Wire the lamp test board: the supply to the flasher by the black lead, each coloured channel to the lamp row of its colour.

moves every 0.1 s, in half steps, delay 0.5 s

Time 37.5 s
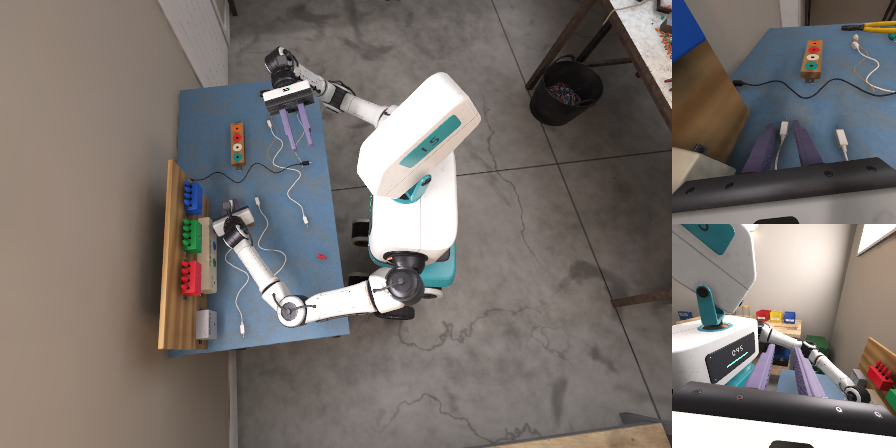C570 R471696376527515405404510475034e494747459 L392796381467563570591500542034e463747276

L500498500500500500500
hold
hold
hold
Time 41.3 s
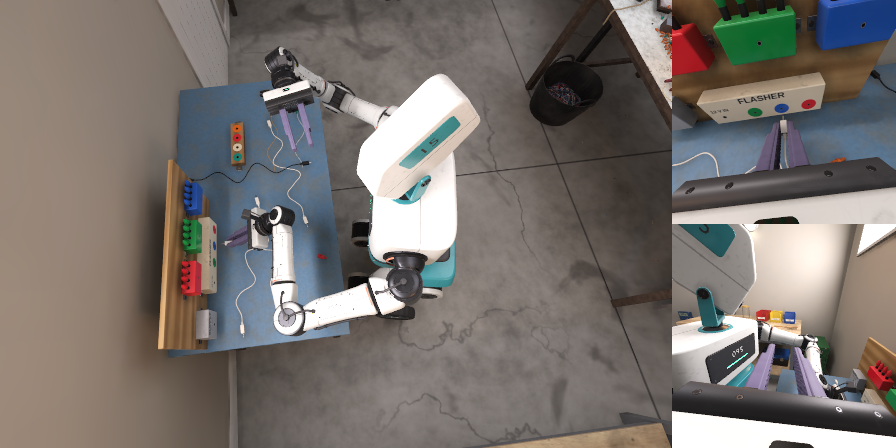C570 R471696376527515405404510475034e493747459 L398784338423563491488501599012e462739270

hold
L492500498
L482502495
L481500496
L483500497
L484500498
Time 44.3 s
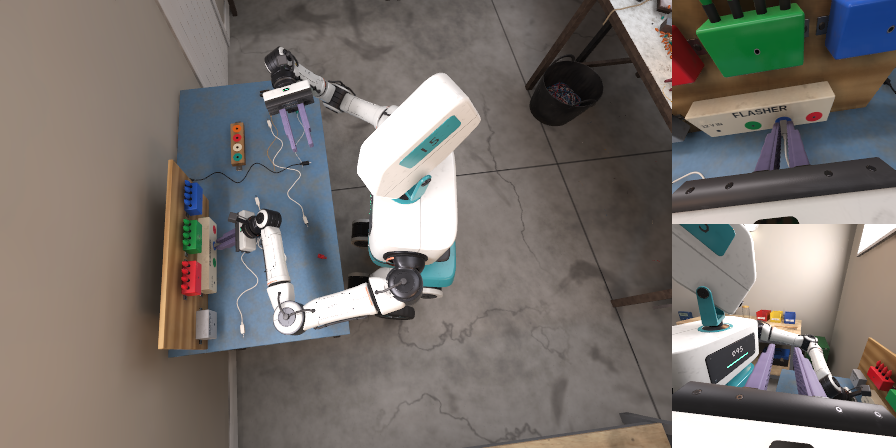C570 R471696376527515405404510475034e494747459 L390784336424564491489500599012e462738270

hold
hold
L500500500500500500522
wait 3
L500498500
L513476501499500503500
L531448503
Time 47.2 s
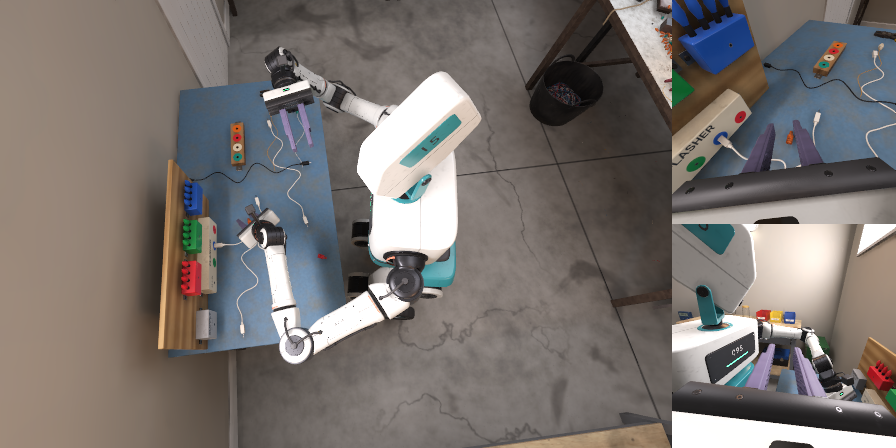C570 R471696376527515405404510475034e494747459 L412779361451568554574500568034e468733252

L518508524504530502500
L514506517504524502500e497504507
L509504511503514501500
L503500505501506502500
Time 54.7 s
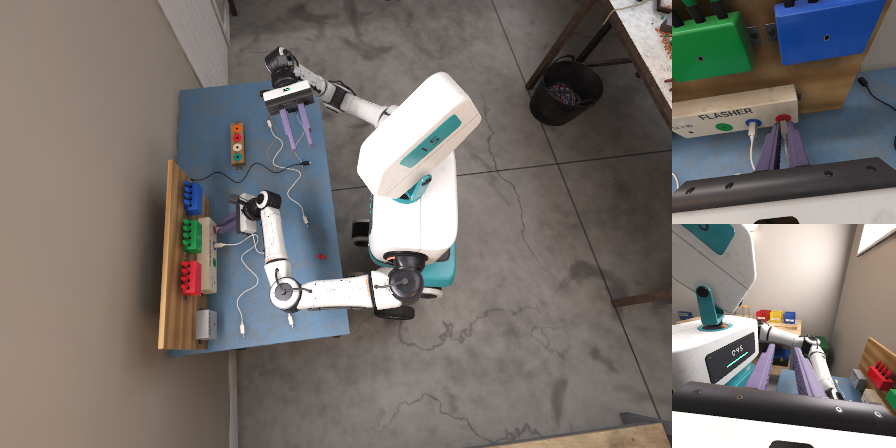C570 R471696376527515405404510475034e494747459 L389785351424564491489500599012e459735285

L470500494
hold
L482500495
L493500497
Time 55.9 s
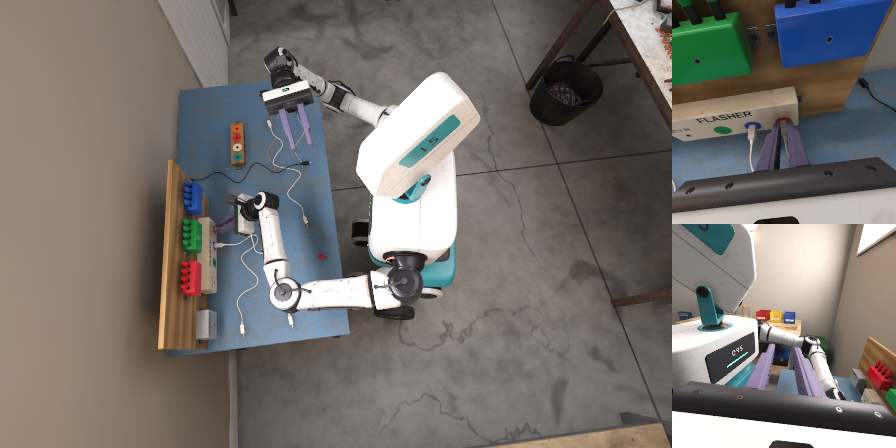C570 R471696376527515405404510475034e494747459 L387785351424564492489500599012e459735285

hold
hold
hold
L500500500500500500522
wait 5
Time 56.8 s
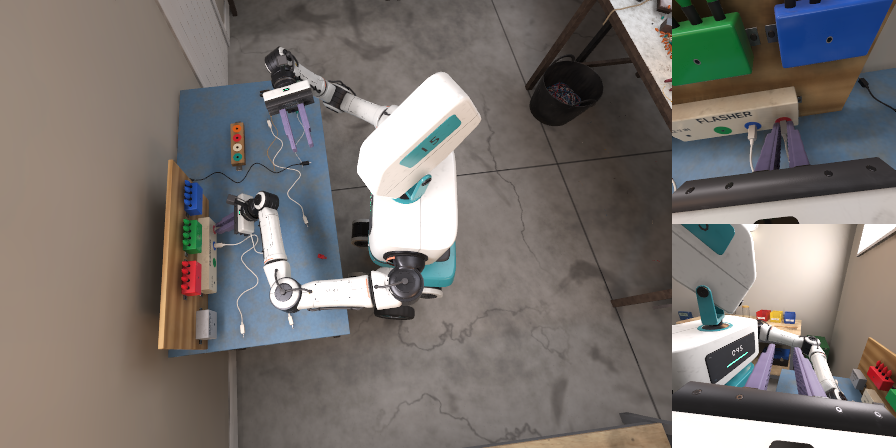C570 R471696376527515405404510475034e494747459 L387785351424564492489500599012e459735285

L506490501
L520464501499498503500
R492510496503502501500 L536442496499502503500
R470538484507510503500 L550438481500512500500
R448564472511516505500 L549448462499522498500
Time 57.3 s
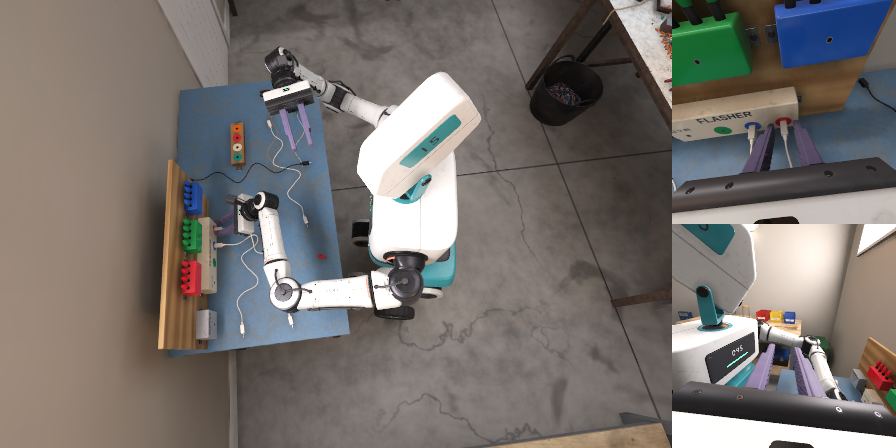C570 R471696376527515405404510475034e494747459 L387785351424564492489500599034e459735285

R435578467516520506500 L540470447499528498500
R429582465521522506500 L532486440500532500500
R429586465522522505500 L530494437500534500500
R430584467521522506500 L530496437501534497500
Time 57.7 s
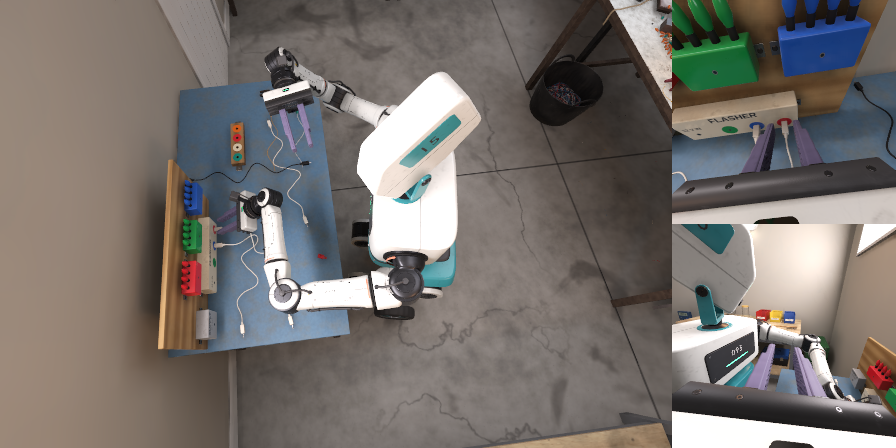C570 R469698375525516405403509476034e494748459 L393776351423563493491500600034e459730279

R429584468519522504500 L530496437501534497500
R430584467519522504500 L530496437499534498500e579482398
R431584469518522502500 L531496439499534498500
R430584470517522501500 L531496439500532500500
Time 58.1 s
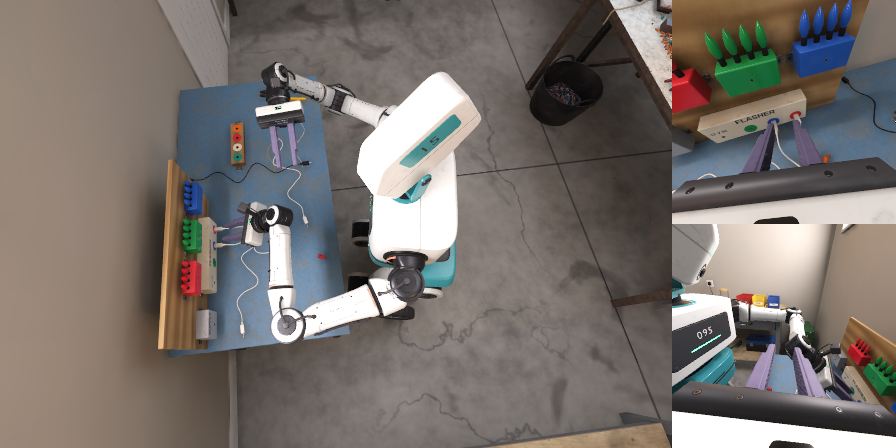C570 R455716368510529405401508492034e494750458 L402770339423563510513500599034e466728254

R431582469517520501500 L531496439500532500500
R431582469514522500500 L529496442499532498500
R431580469510522501500 L525494450500528500500
R435576471508520502500 L516498463500520500500
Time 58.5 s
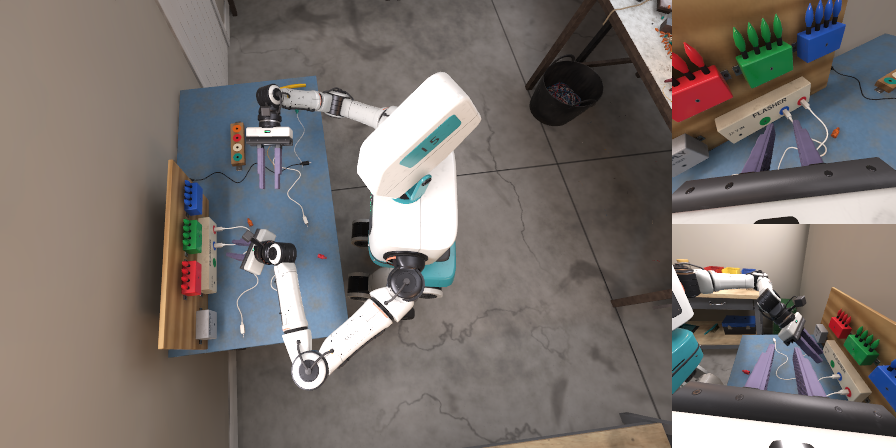C570 R439734361494543410401505509034e492752455 L408769325429564529538500592034e483725232

R445564474506518501500 L508500483
R459546482501514502500 L502500496
R480522492
hold
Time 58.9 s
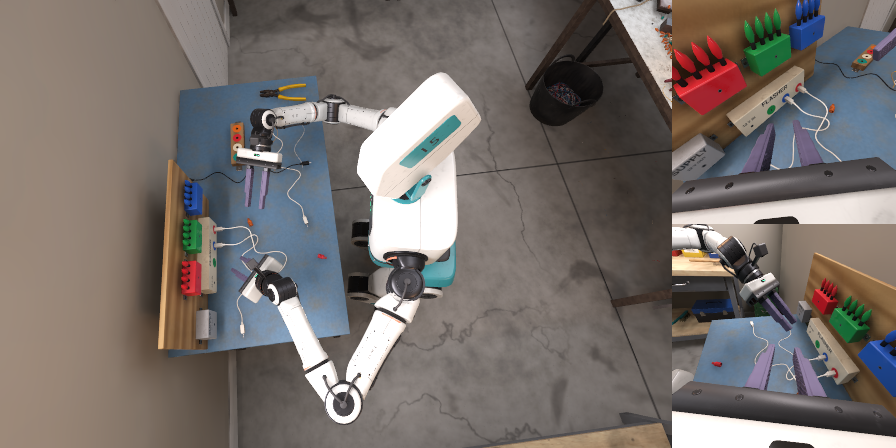C570 R424753354481553417403503525034e489754449 L415767312438564545559500581034e502724219

R500500500
hold
B500500502
B500500512
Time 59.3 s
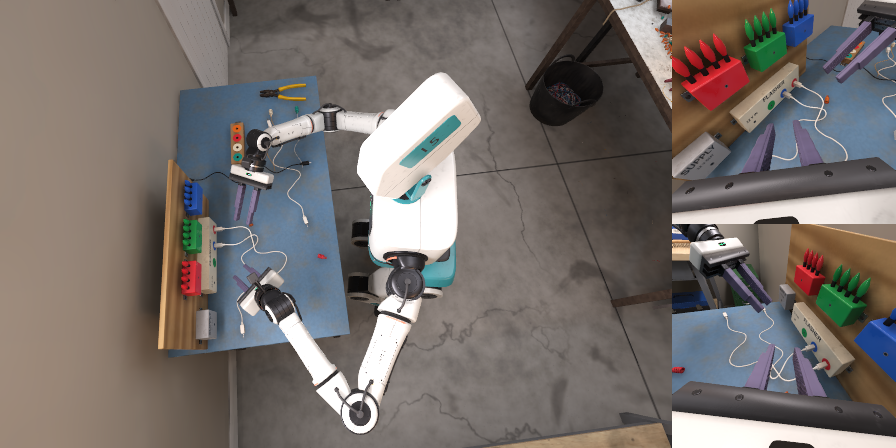C570 R413765349471555422406502535034e488757444 L416767308441564549564500577034e505723217

B500500528
R501498497 L501500497 B500500544
B500500556
R501500497 L501500497 B500500564
B500500568
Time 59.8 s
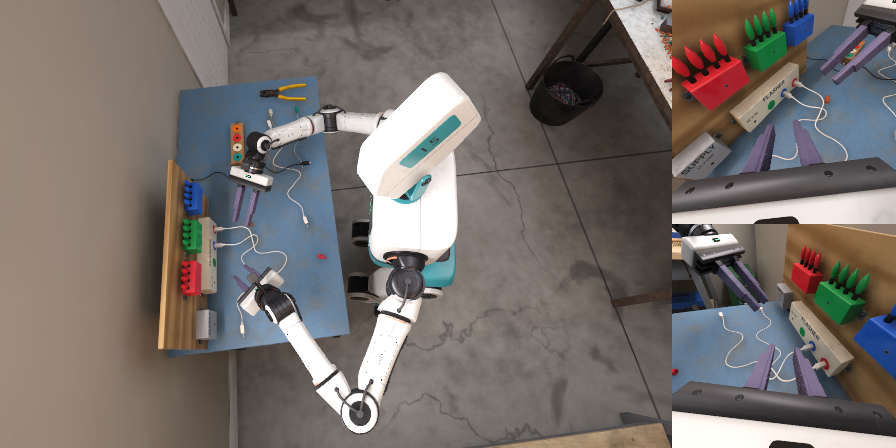C570 R413765348471555422406501535034e486757443 L417767307441564549564500577034e506723217

B500500567
B500500562
B500500553
B500500540
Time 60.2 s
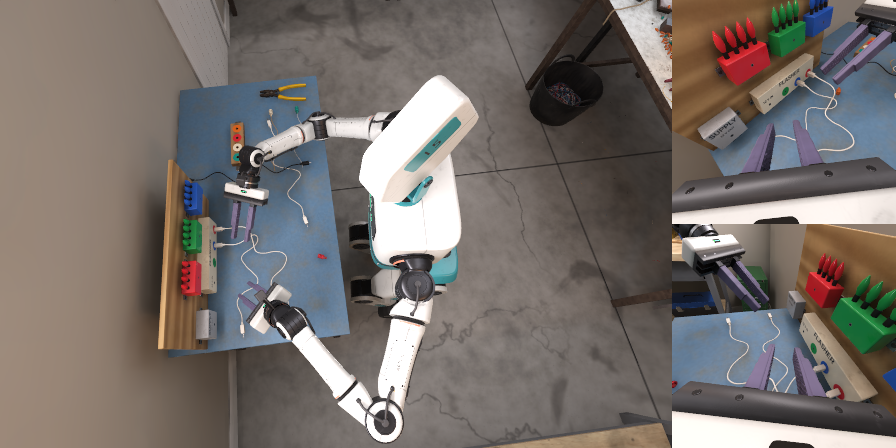C570 R414765328483555418402501521034e472757431 L424767288434564540552500586034e528723211

B500500525
L499500503
R498500504 L498500504
hold
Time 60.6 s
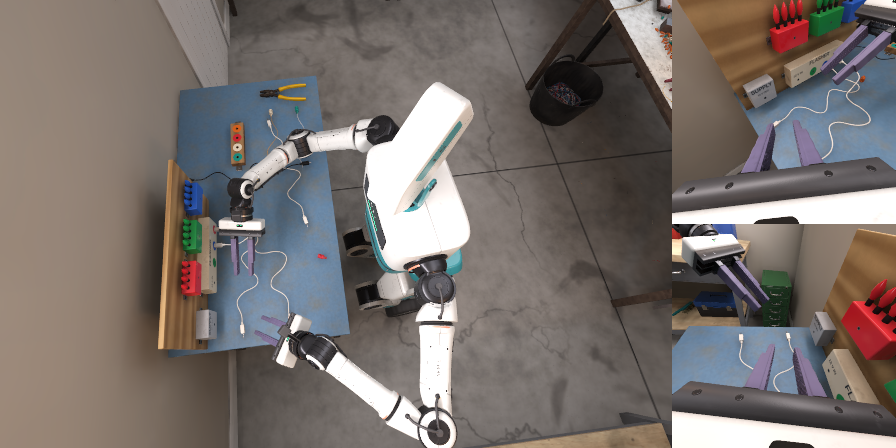C570 R421765300500555417400501501034e457757414 L438767263428564526534500594034e555723208

hold
hold
R487522484503506501500 L500500500
R475544466508510502500
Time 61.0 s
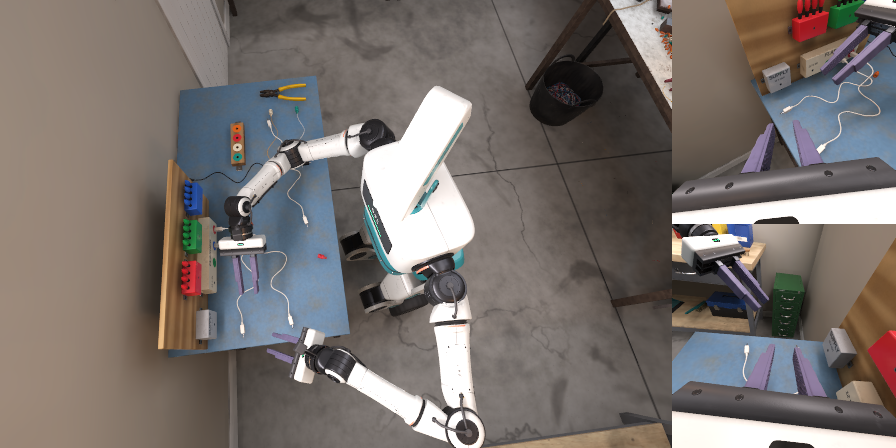C570 R424765292505555417400501495034e454757409 L444767256426564521528500596034e561723209

R469556456511512502500
R466558456511514502500
R471552464510514501500
R478540471507510500500
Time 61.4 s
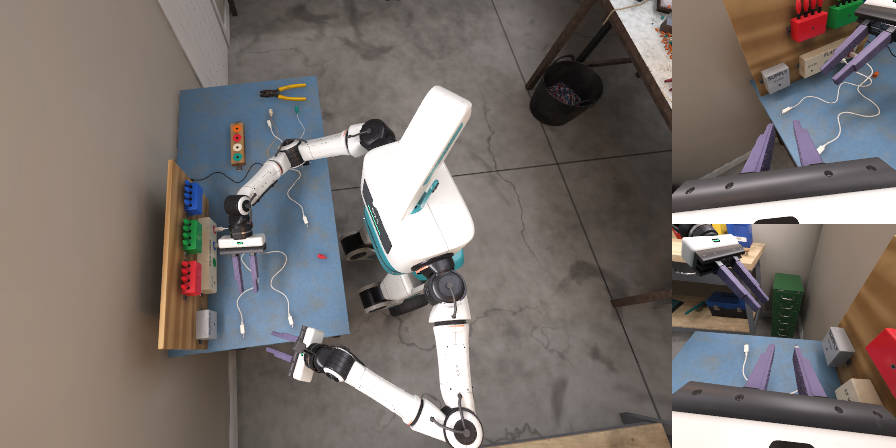C570 R424766292504555417400501496034e455757409 L444767256426564521528500596034e561723208

R488522482504506502500
R493510493
hold
hold
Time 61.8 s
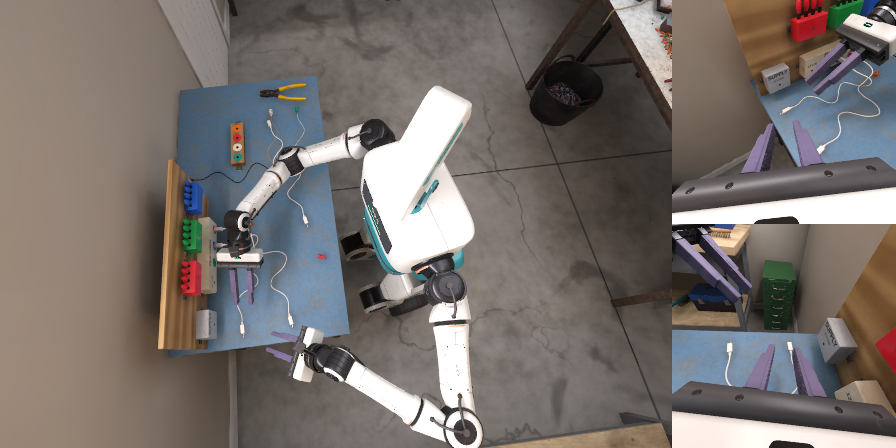C570 R417778283496562421400501505034e454757399 L444767256426564521528500596034e561723208

hold
hold
hold
R498514479
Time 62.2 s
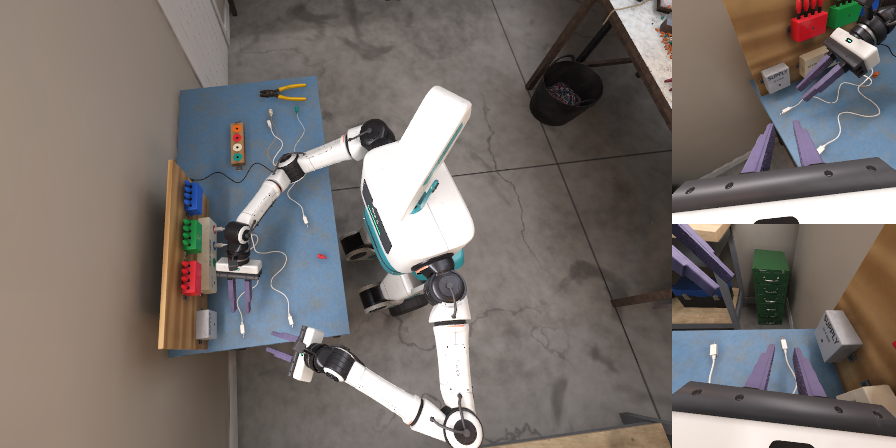C570 R414783280493564423400500509034e454757396 L444767256426564521528500596034e561723208

R498528461
R497536452502498499500
R496538455
R498538465
R498534479
R498526489
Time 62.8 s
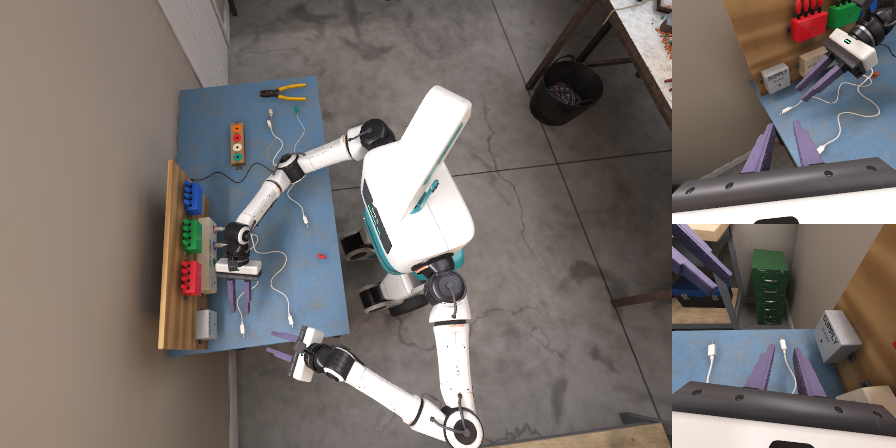C570 R414785277493564423400500509034e455757392 L444767256426564521528500596034e561723209

R498518494
R501508497
hold
R500500500
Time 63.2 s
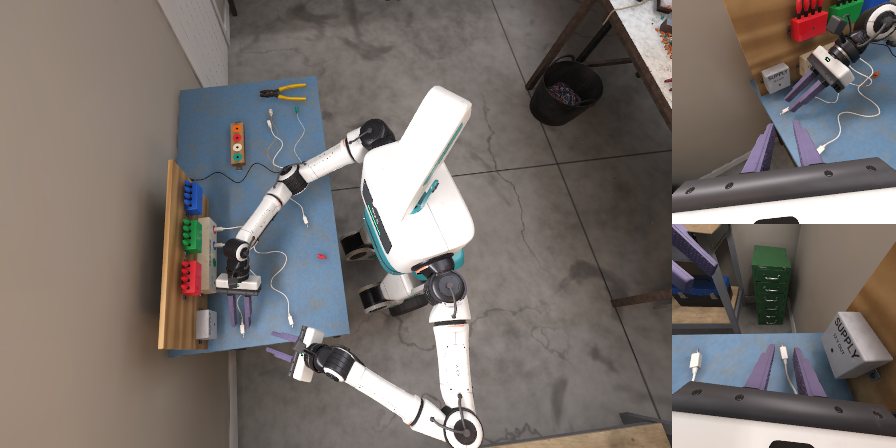C570 R413793268494564424400500508034e457758383 L444767256426564521528500596034e561723209

R500500500500500500466
hold
hold
hold
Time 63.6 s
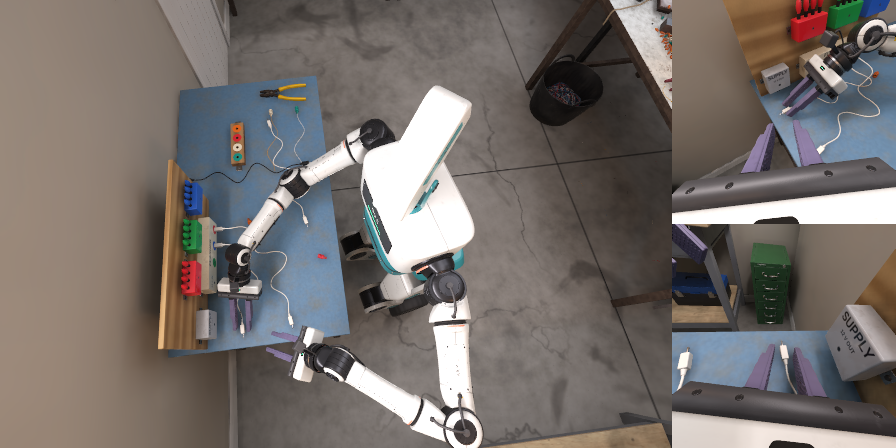C570 R413796267494564423400500508034e457759382 L444767256426564521528500596034e561723209

hold
hold
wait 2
R498466508
R497432521502502499500
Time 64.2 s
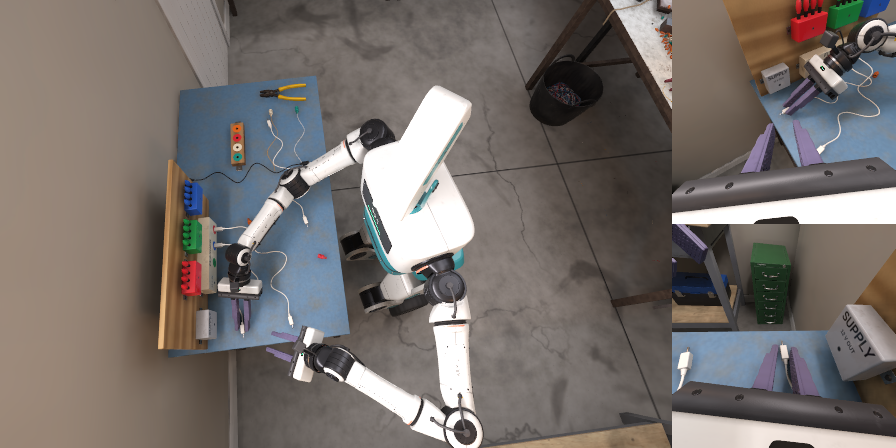C570 R413796267494564423400500508012e457759382 L444767256426564521528500596034e561723209

R494418542506510498500
R491426563509520499500
R489444577511528498500e484484559
R489460584512534497500
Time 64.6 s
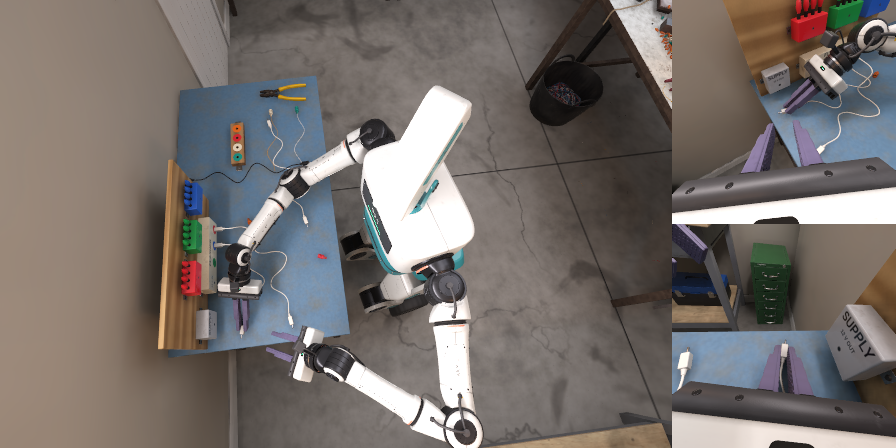C570 R413795267494564424400500508012e457758383 L444767256426564521528500596034e561723208

R488470587509536496500
R488472587508536497500
R488472587507536496500
R488470587505536497500
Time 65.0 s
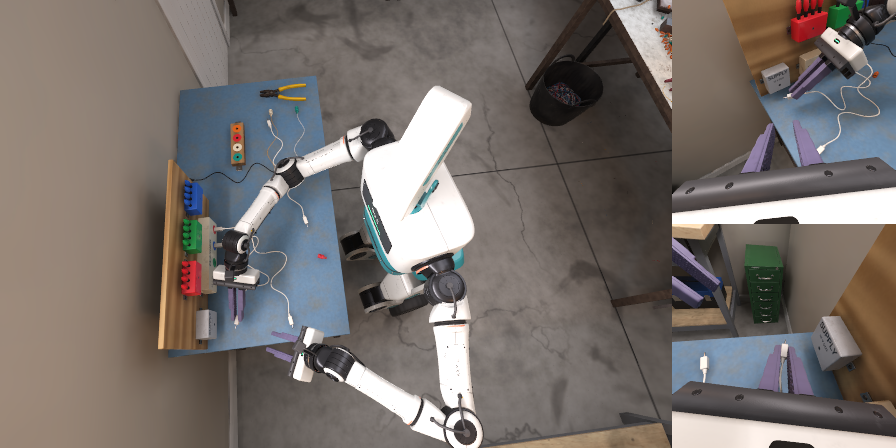C570 R412779278486568428402500519012e452752394 L444767256426564521528500596034e561723209

R489470589503534498500
R489470589502536499500
R489470589502536499500
R489470589500536500500
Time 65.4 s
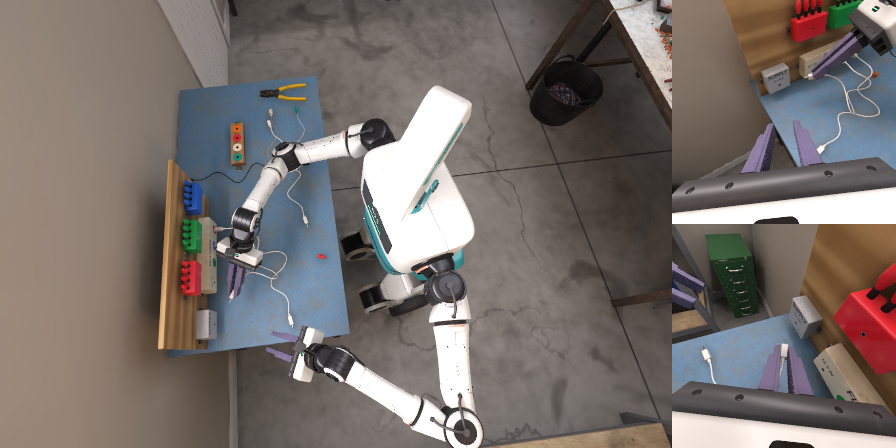C570 R409771297469572438411500545012e451750407 L444767256426564521528500596034e561723208

R488468587498536501500
R489468589498536501500
R489468589499536503500
R489468589499536506500
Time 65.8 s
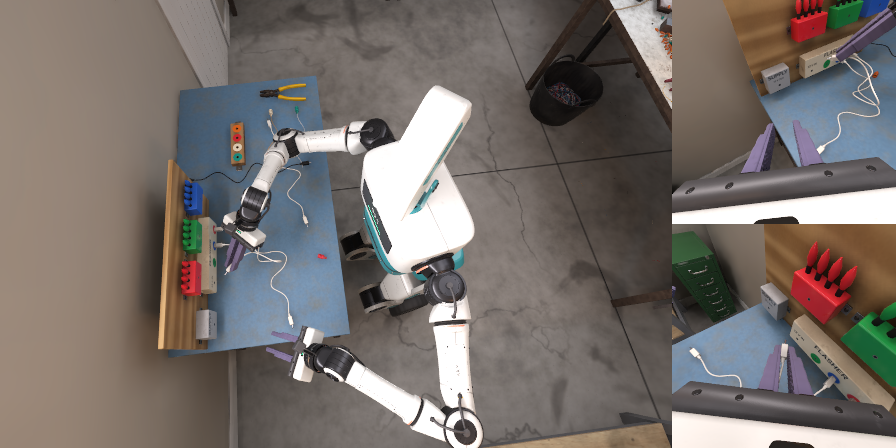C570 R407764317454574450426500568012e452747418 L444767256426564521528500596034e561723208

R489468589499536506500
R489468589499536506500
R485470586497536507500
R478478582498534508500e512482533
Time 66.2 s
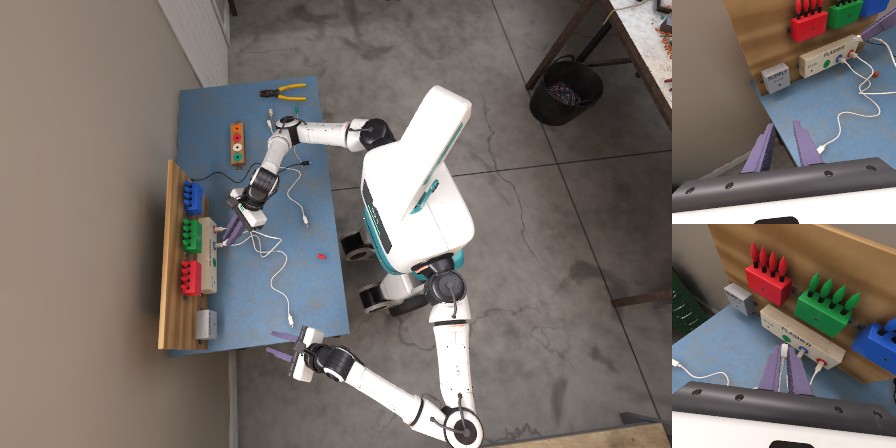C570 R405757337441572463447501585012e454745428 L444767256426564521528500596034e561723208

R465498556500524507500e510480529
R458514528500512507500e508492516
R468514509499506506500e506504508
R485508503499502503500
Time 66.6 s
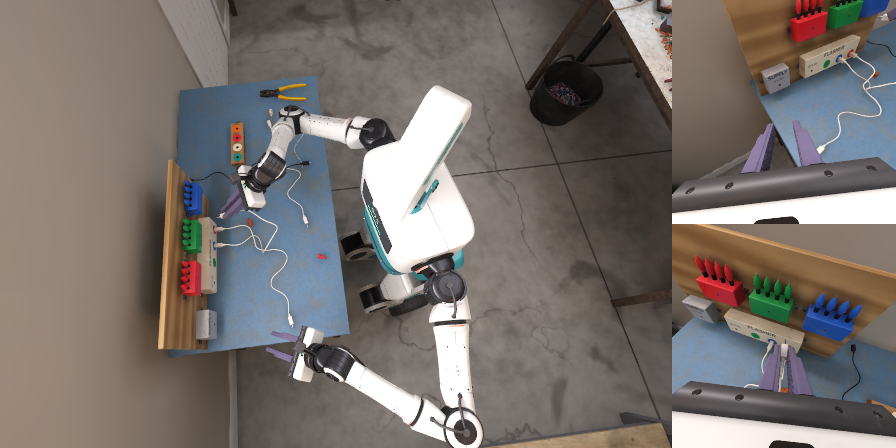C570 R403750356430569480473500596012e457742435 L444767256426564521528500596034e561723208

hold
hold
hold
hold
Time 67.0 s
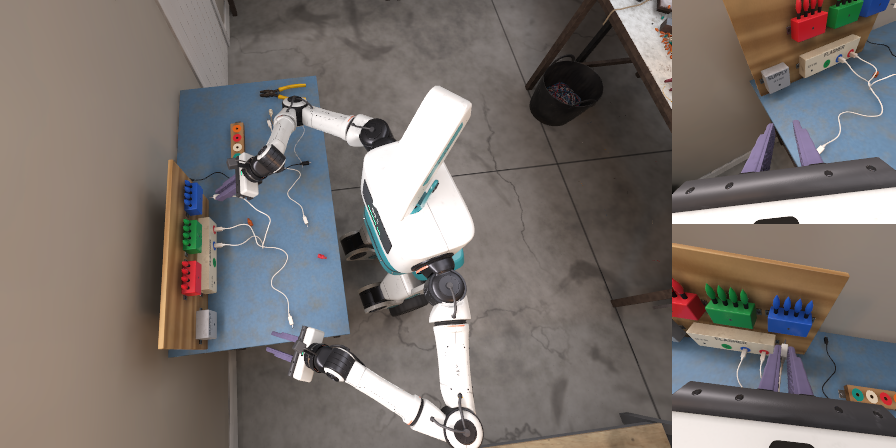C570 R396750367424565491488500599012e459740440 L444767256426564521528500596034e561723208

hold
R489500498
R481500496
R479500497
R482498498
R484498498
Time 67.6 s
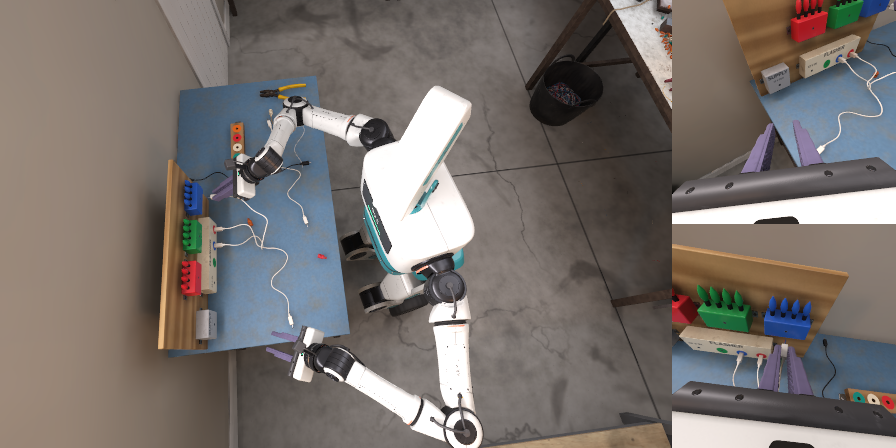C570 R395751367424564491488500599012e459740440 L444767256426564521528500596034e561723209

R486500497
R487500499
R487500499
hold
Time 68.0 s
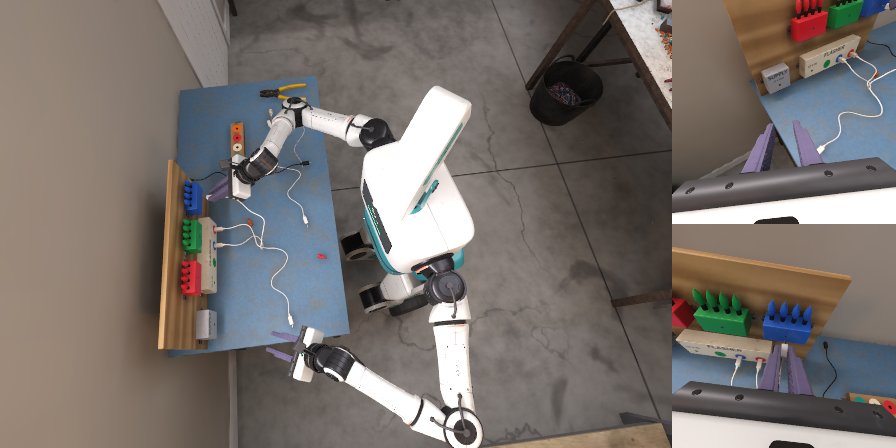C570 R391751366424564491488500599012e458740439 L444767256426564521528500596034e561723209

hold
hold
R487500499
R476500497
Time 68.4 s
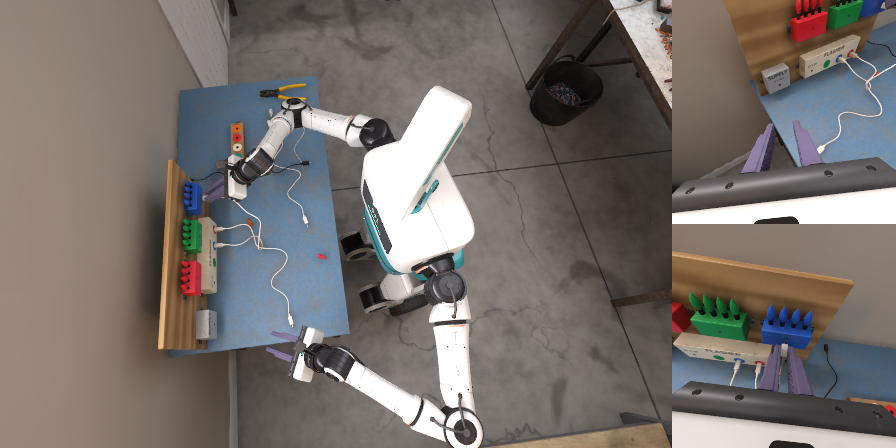C570 R388750366424564491488500599012e457740438 L444767256426564521528500596034e561723208

R469500497
R466500496
hold
R472500497
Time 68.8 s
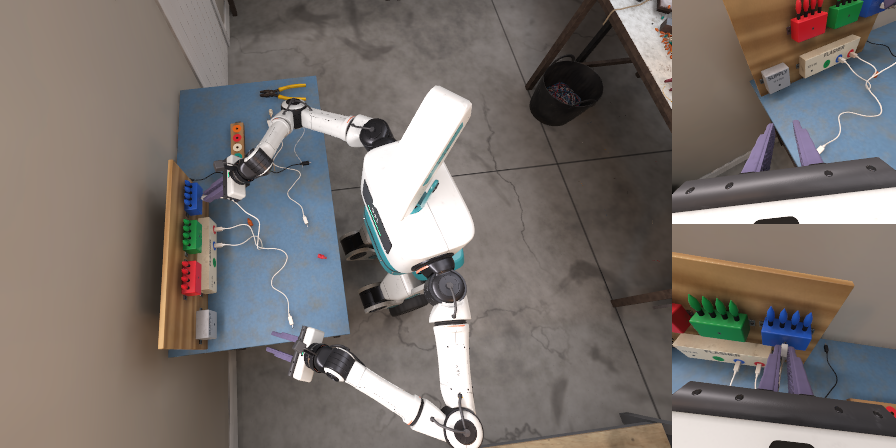C570 R387750366424564491488500599012e457740437 L444767256426564521528500596034e561723209

R483500499
R494500499
R502500499
R504500499
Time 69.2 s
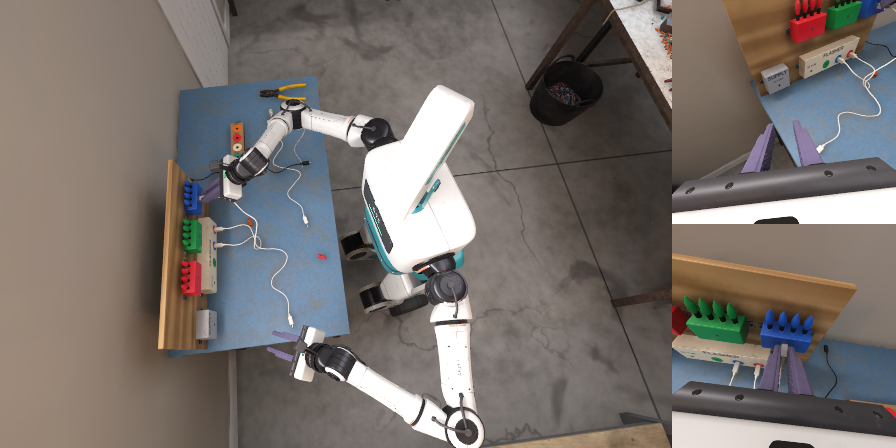C570 R386750366426566491488499599012e456739436 L444767257426564521528500596034e561723209

R501500497
R496498498
R493498497
hold
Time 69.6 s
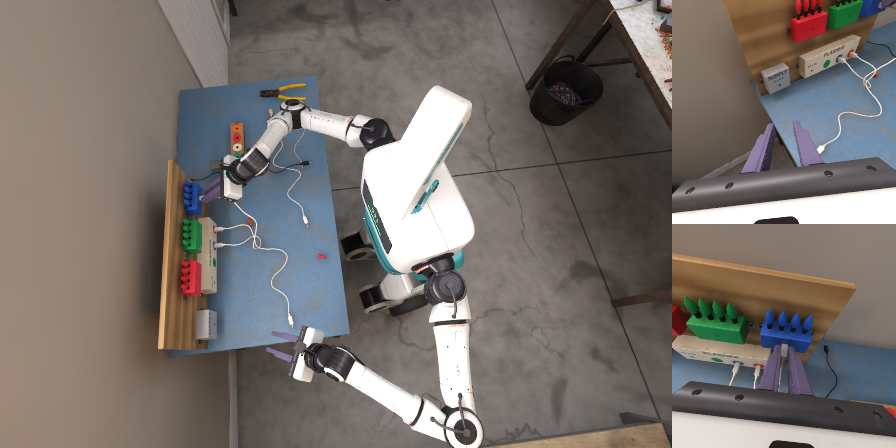C570 R386751366424565491488500599011e457740437 L443767256426564521528500596034e561724208

hold
R500500500500500500500
hold
hold
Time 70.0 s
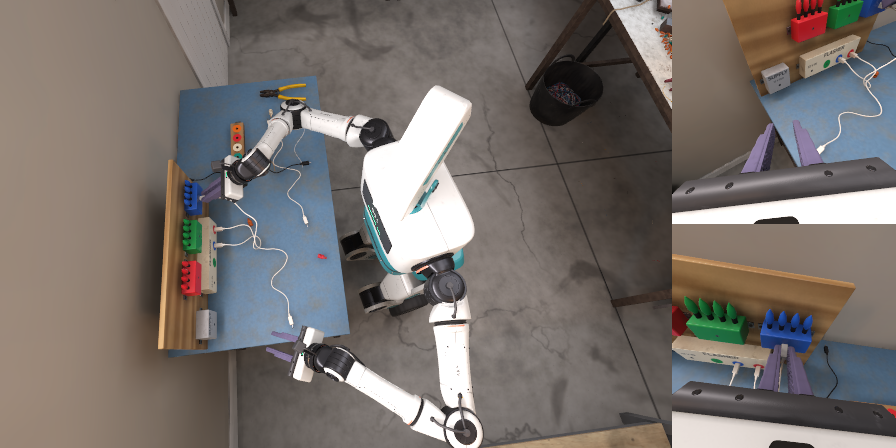C570 R386751366424565491488500599011e457740437 L444767256426564521528500596034e561723208

hold
R499502498500500500522
hold
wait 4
R507486503499500503500
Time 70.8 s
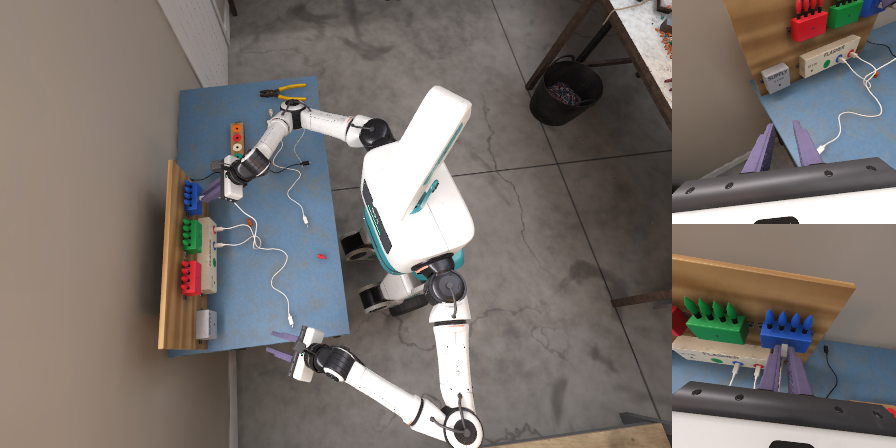C570 R386751366424565492489500599011e457740436 L444767256426564521528500596034e561723209

R524458508
R536440522
R533448553500502500500
R518472582500504500500
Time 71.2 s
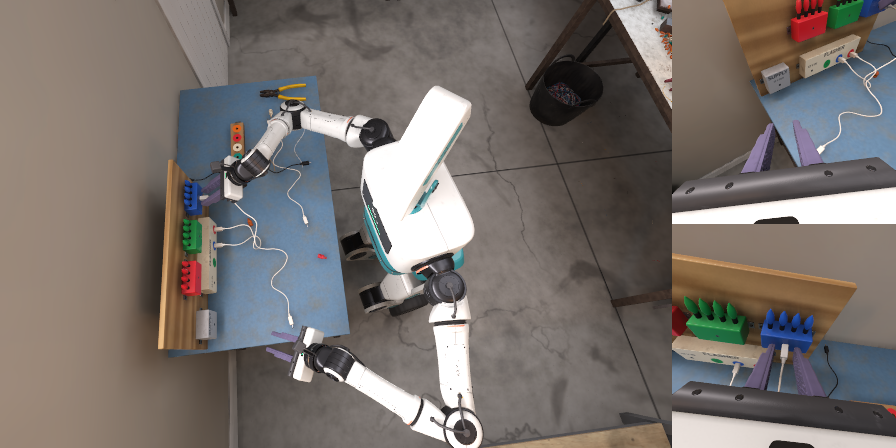C570 R386751366424565491489500599033e457740436 L444767256426564521528500596034e561723208

R497502598500504500500
R485524601500504500500
R480536600500504500500
R479542598500504500500
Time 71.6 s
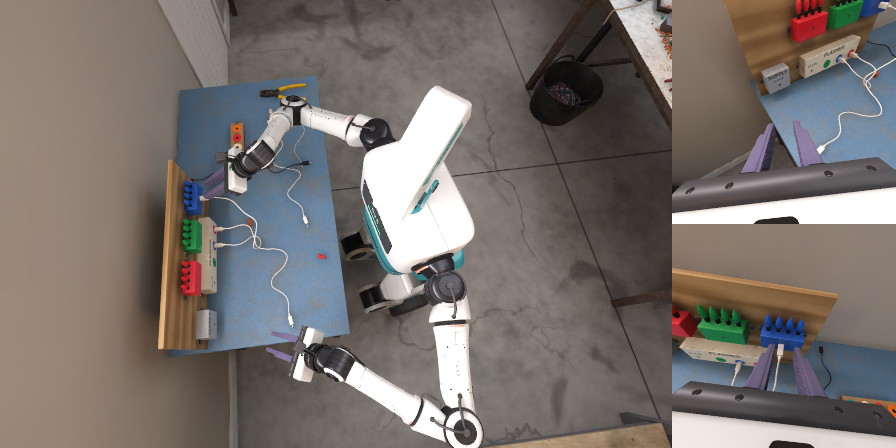C570 R392741372423564492489500599033e458736441 L444767256426564521528500596034e561723208

R479544598500504500500
R480546597
R480546597500502500500
R480546597501504502500
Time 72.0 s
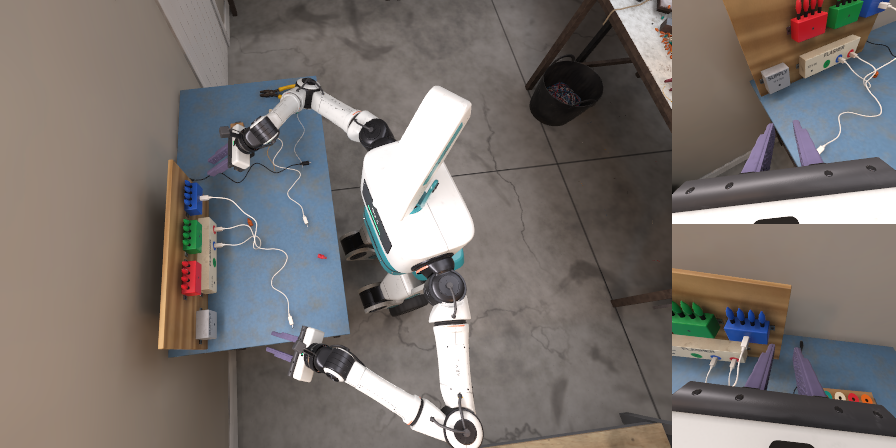C570 R390744393423563494492500600033e473734458 L444767256426564522528500596034e561724209

R479546595
R479546595500502500500
R482544596500504500500
R483540590
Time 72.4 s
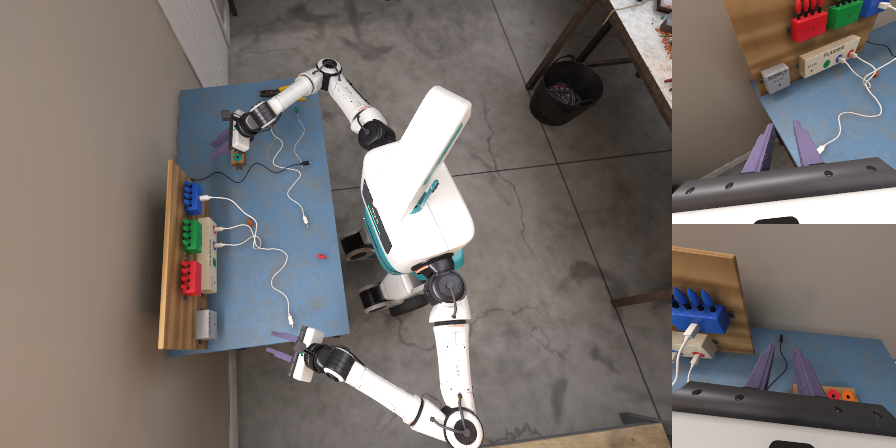C570 R386754415423563496494500600033e490726471 L444767256426564521528500596034e561723208

R484532578500504500500
R488524558
R494512528
hold
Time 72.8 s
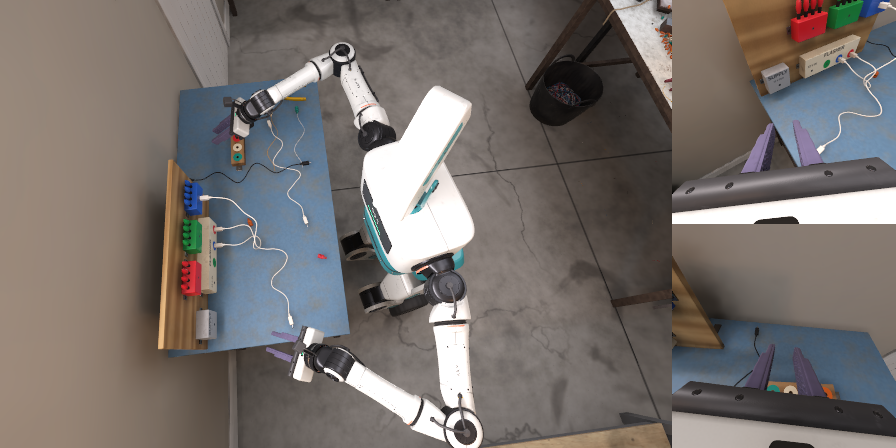C570 R382765437422563498497500600033e500717474 L444767256426564521528500596034e561723208

R500500500
R500500500
B500500503
B500500515
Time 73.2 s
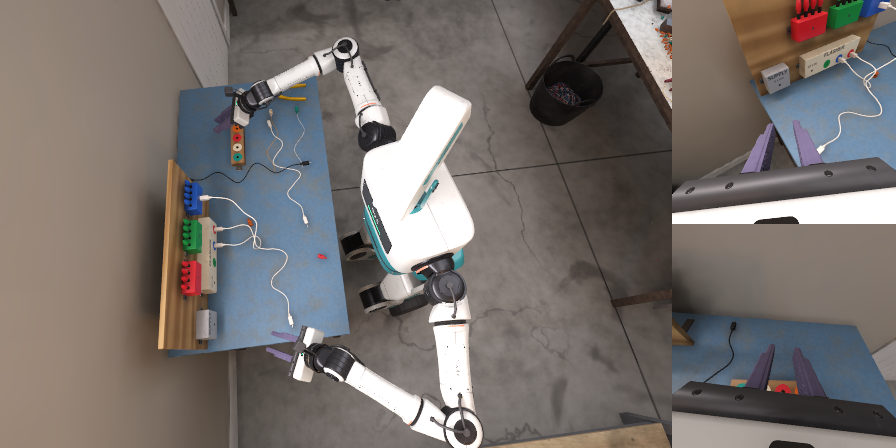C570 R379770449422563499498500600033e502715475 L444767256426564521528500596034e561723208

B500500533
R499500496 L501500497 B500500548
L502500496 B500500555
R499500498 L502500499 B500500553
B500500543
